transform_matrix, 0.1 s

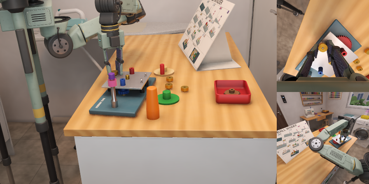R 416 -292 76, 0 0 -100, 98 18 0, 26. Base. Camera 253 -1427 473, 20 90 -40, 97 -24 -6
matrix: -0.180 0.984 -0.001 0.416 0.984 0.180 -0.001 -0.292 -0.001 -0.001 -1.000 0.076; gripper: 0.026
base: 0.000 0.000 0.000

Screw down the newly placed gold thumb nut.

matrix: 0.019 1.000 -0.001 0.416 1.000 -0.019 -0.001 -0.292 -0.001 -0.001 -1.000 0.076; gripper: 0.041
